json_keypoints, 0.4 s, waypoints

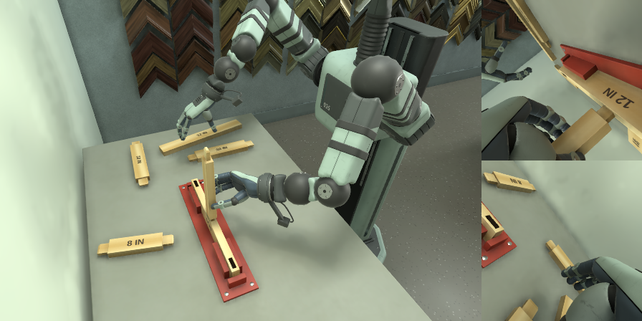R 557 -75 108, 0 0 -100, 100 0 0, 81, tips 13 -10 103, 18 89 104, 3 90 105, -11 90 102. L 607 199 107, 96 -1 -27, 2 100 4, 23, tips 13 -21 104, 17 -56 105, 4 -56 105, -11 -55 102. Base. Camera 754 688 637, -31 -71 -63, -92 39 1
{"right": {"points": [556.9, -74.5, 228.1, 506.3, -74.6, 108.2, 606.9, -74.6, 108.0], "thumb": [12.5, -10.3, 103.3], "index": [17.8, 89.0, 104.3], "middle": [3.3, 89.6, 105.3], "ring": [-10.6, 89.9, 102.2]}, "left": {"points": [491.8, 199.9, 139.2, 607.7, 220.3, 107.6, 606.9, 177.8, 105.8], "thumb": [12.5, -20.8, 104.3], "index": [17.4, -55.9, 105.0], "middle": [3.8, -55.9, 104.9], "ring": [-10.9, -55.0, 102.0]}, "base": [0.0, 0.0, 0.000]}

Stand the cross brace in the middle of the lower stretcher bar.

{"right": {"points": [557.0, -74.4, 228.0, 506.4, -74.4, 108.2, 607.0, -74.4, 107.9]}, "left": {"points": [492.1, 199.8, 128.5, 607.9, 212.6, 96.7, 607.4, 185.2, 95.5], "thumb": [12.3, -45.0, 96.2], "index": [17.1, -42.9, 101.0], "middle": [3.4, -49.6, 102.7], "ring": [-10.5, -50.2, 100.4]}}
